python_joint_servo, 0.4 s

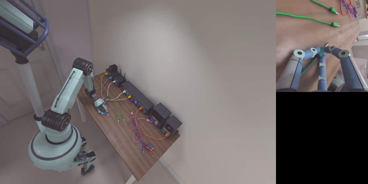R joints -33 45 120 114 -57 54, 348 36 818, 17 -75 -64, -79 -49 37, 14, tips 0 -14 147, 13 7 147, -13 10 147. Torso joints 269. Base. Camera -31 -554 1889, 56 41 -72, 72 -67 18
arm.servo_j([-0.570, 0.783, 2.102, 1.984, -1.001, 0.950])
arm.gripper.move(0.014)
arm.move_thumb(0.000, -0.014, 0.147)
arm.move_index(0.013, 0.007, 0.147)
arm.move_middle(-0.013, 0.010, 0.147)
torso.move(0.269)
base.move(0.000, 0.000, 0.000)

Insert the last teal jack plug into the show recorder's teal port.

arm.servo_j([-0.570, 0.785, 2.101, 1.984, -1.000, 0.951])
arm.gripper.move(0.000)
arm.move_thumb(0.000, -0.001, 0.139)
arm.move_index(-0.004, -0.002, 0.136)
arm.move_middle(0.005, -0.004, 0.134)
